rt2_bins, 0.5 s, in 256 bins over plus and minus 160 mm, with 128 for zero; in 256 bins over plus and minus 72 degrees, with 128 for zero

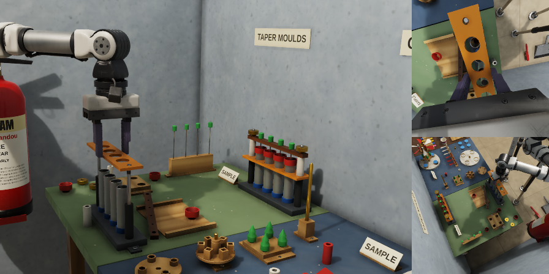R 563 -83 980, 0 0 -100, -85 52 0, 47. Base. Camera -181 -710 1237, 86 46 -23, 48 -88 3

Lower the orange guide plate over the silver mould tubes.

0 128 128 96 128 128 128 172 128 128 128
